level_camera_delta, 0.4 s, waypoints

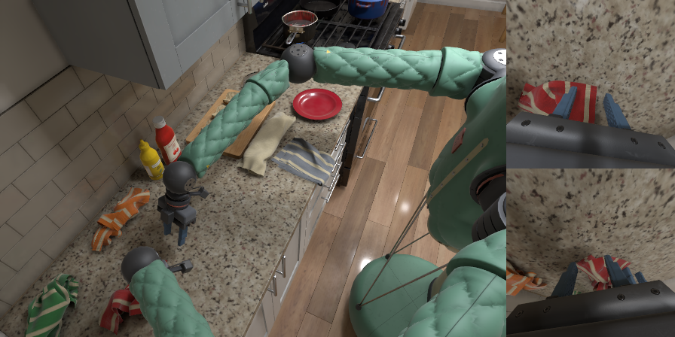R -305 852 470, -26 91 -33, 79 0 -62, 50. L -304 885 299, 0 100 -1, 14 -1 -99, 50. Base. Camera 1366, -6 76 64, 100 8 0

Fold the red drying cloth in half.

R500500500 L493512518501498501500 B500500500
